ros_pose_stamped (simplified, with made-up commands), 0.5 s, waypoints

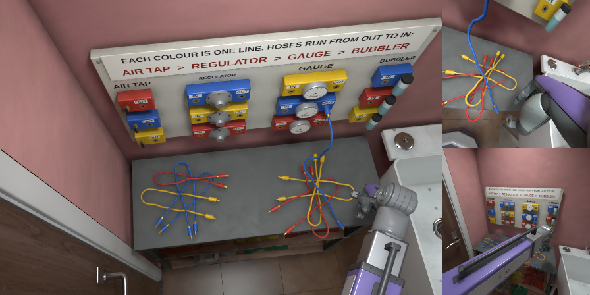R 508 -334 154, -28 26 -92, 76 -53 -38, 9, tips 15 28 122, 15 67 123, 6 36 87, -9 31 79, -18 32 70. Base. Camera 327 128 1277, 38 -9 -92, -24 -97 0
pose: {position: {x: 0.5079, y: -0.3336, z: 0.1537}, orientation: {x: -0.872, y: -0.448, z: 0.067, w: 0.185}}
gripper: {position: 0.0091}
thumb: {thumb_x: 0.0152, thumb_y: 0.0275, thumb_z: 0.1223}
index: {index_x: 0.0152, index_y: 0.0672, index_z: 0.1229}
middle: {middle_x: 0.0061, middle_y: 0.0360, middle_z: 0.0871}
ring: {ring_x: -0.0087, ring_y: 0.0314, ring_z: 0.0787}
little: {little_x: -0.0181, little_y: 0.0325, little_z: 0.0703}
base: {forward: 0.0000, left: 0.0000, turn_left: 0.000}

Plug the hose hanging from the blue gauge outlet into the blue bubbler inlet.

pose: {position: {x: 0.5075, y: -0.3198, z: 0.0699}, orientation: {x: -0.887, y: -0.414, z: 0.082, w: 0.189}}
thumb: {thumb_x: 0.0154, thumb_y: 0.0276, thumb_z: 0.1223}
index: {index_x: 0.0150, index_y: 0.0666, index_z: 0.1229}
middle: {middle_x: 0.0061, middle_y: 0.0362, middle_z: 0.0876}
ring: {ring_x: -0.0088, ring_y: 0.0320, ring_z: 0.0778}
little: {little_x: -0.0182, little_y: 0.0320, little_z: 0.0710}
